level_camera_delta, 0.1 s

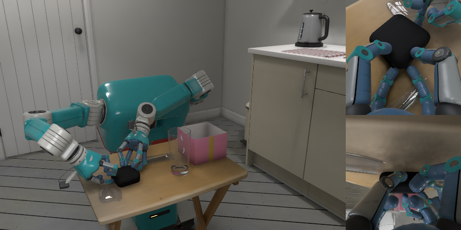R -201 485 826, 57 76 31, 11 -44 89, 7, tips 0 -2 124, 19 0 91, 0 19 91, -19 0 91. L -152 478 893, -22 58 -79, -80 -57 -19, 30, tips 0 23 123, 31 0 124, 0 -20 121, -17 0 121. Camera 503, -1 32 95, 100 2 0

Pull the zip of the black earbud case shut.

R497501509501500500496t500504498i500500500m500500500r500500500 L500510500503500501485t500496499i487500497m500503500r500500500
